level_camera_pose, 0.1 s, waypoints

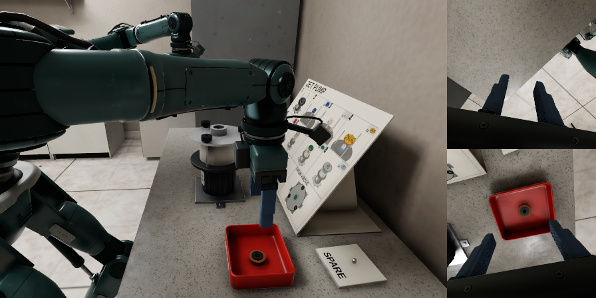R 65 275 399, 1 100 1, 8 1 -100, 80. L -136 187 940, 0 100 -1, -82 -1 -57, 37. Base. Camera 404, 0 40 92, 100 0 0
R516569350501600501508501400080 L466547485500600499418499443037 B500500500

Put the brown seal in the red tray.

R516564350500600501507501400080 L466547485500600500417499444037
